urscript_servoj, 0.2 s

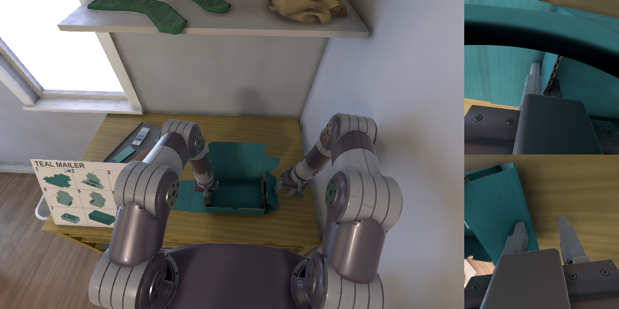R joints 11 50 33 83 45 24 -53, 437 -196 75, 0 30 -96, 0 -96 -30, 44. L joints -9 59 33 77 0 11 9, 435 127 15, 0 0 -100, 0 -100 0, 7. Torso joints 842. Base. Head 2 54. Camera 13 1 899, 59 3 -81, 4 -100 0
servoj([0.1872, 0.8704, 0.5770, 1.4450, 0.7873, 0.4216, -0.9329]) # right
rq_move(135) # right
servoj([-0.1618, 1.0246, 0.5799, 1.3465, 0.0003, 0.1863, 0.1649]) # left
rq_move(237) # left
set_torso([0.842])
set_base([0.000, 0.000, 0.0000])
set_head([0.0406, 0.9364])

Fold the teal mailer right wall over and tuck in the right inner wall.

servoj([0.1053, 0.8261, 0.5975, 1.4704, 0.8498, 0.4143, -0.9123]) # right
rq_move(133) # right
servoj([-0.1623, 1.0443, 0.5782, 1.3319, 0.0014, 0.1860, 0.1657]) # left
rq_move(255) # left
set_torso([0.841])
